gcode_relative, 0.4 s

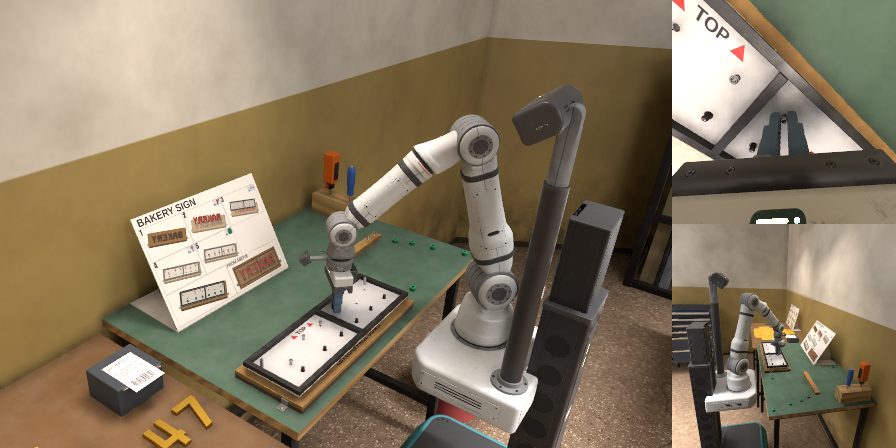R 360 270 876, 0 0 -100, 75 -66 0, 8. Base. Camera -340 1349 1762, 49 -74 -45, -82 -58 6

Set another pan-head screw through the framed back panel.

G91 G1 X-0.6 Y0.7 Z-2.9 A0.0 B0.0 C0.0 S0.0
